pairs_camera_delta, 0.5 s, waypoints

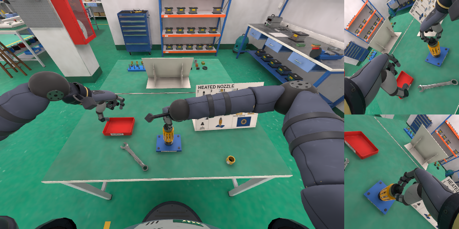R -19 46 600, -1 67 74, -29 -71 64, 30, tips 15 25 125, 24 69 126, 6 69 125, -10 40 66, -22 39 59. L -238 -2 502, 0 67 75, -49 65 -58, 38, tips 15 -10 114, 15 -83 115, 7 -44 74, -10 -40 66, -21 -39 60. Base. Head 0 48. Camera 679, 0 -67 -74

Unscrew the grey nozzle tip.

R: position x=+0 y=-1 z=+0 rotation rx=-0.1 ry=+42.9 rz=+46.9 grip=+1 thumb thumb_x=+0 thumb_y=+0 thumb_z=+0 index index_x=+0 index_y=+1 index_z=+0 middle middle_x=+0 middle_y=+0 middle_z=+0 ring ring_x=+0 ring_y=+1 ring_z=+0 little little_x=+0 little_y=+0 little_z=+0 | L: position x=-1 y=+0 z=+0 rotation rx=-0.2 ry=-0.3 rz=-0.4 grip=+1 thumb thumb_x=+0 thumb_y=+0 thumb_z=+0 index index_x=+0 index_y=+0 index_z=+0 middle middle_x=+0 middle_y=+0 middle_z=+0 ring ring_x=+0 ring_y=+0 ring_z=-1 little little_x=-1 little_y=+0 little_z=-1
